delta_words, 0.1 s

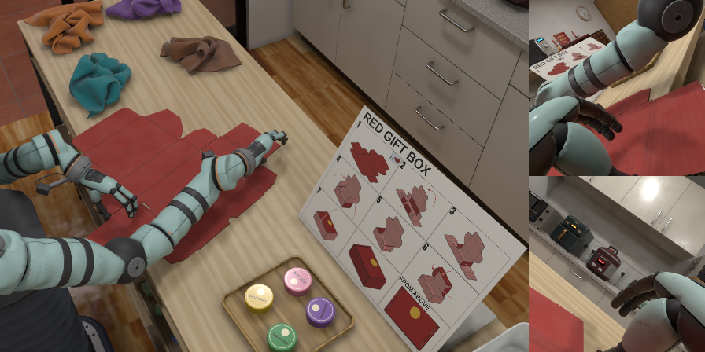R 22 1014 1021, 37 76 53, 63 -62 46, 53, tips 13 6 104, 18 72 105, 4 72 105. L -320 1024 827, 31 91 -28, -91 37 20, 53, tips 13 -6 104, 18 -72 105, 4 -72 105. Base. Camera 1897, 0 74 68, 100 0 0

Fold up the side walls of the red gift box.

R up 2 away 1 open 1t500500500i500500501m500500500 L right 1 up 3 away 1 close 1t498499500m500500500 B500500500
